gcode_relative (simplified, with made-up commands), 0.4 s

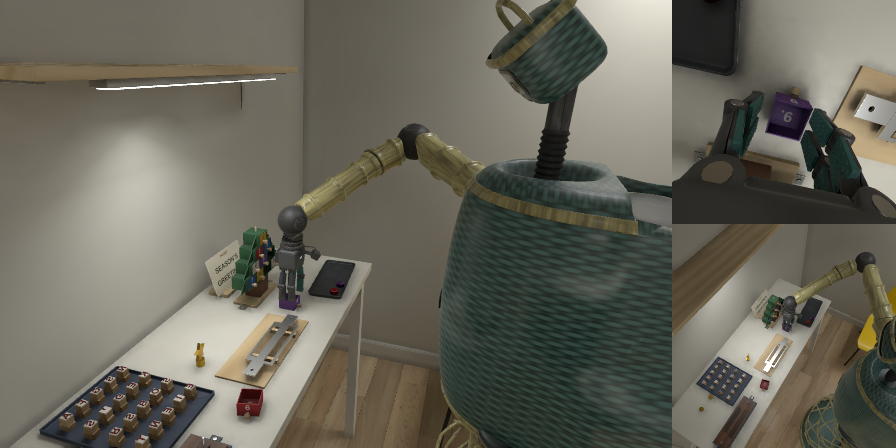R 681 -248 52, 2 0 -100, -10 100 0, 58. Base. Camera 106 847 722, 35 -87 -34, -92 -38 3

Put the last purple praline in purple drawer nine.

G91 G1 X-31.9 Y-64.5 Z32.9 A0.4 B-6.7 C0.4 S36.5
